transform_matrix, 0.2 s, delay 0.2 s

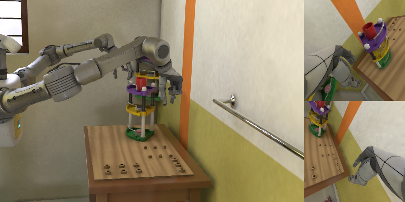R 728 -363 342, 0 0 -100, 77 64 0, 17, tips 15 27 134, 17 75 135, 7 47 80, -11 43 71. L 651 430 306, 0 0 -100, -91 40 -1, 63, tips 12 -11 134, 26 -90 135, 7 -90 135, -11 -43 71. Base. Camera 365 -1764 663, 20 95 -22, 98 -20 3
right matrix: -0.642 0.767 -0.001 0.728 0.767 0.642 0.000 -0.363 0.001 -0.001 -1.000 0.342; gripper: 0.017; thumb: 0.015 0.027 0.134; index: 0.017 0.075 0.135; middle: 0.007 0.047 0.080; ring: -0.011 0.043 0.071
left matrix: -0.404 -0.915 0.005 0.651 -0.915 0.404 -0.003 0.430 0.001 -0.005 -1.000 0.306; gripper: 0.063; thumb: 0.012 -0.011 0.134; index: 0.026 -0.090 0.135; middle: 0.007 -0.090 0.135; ring: -0.011 -0.043 0.071
base: 0.000 0.000 0.000

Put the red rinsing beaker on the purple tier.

right matrix: -0.642 0.767 -0.001 0.729 0.767 0.642 0.001 -0.363 0.002 0.000 -1.000 0.341; thumb: 0.015 0.028 0.134; index: 0.017 0.074 0.135; ring: -0.011 0.044 0.070
left matrix: -0.341 -0.940 0.002 0.648 -0.940 0.341 -0.004 0.438 0.003 -0.004 -1.000 0.281; index: 0.026 -0.089 0.135; ring: -0.011 -0.043 0.070
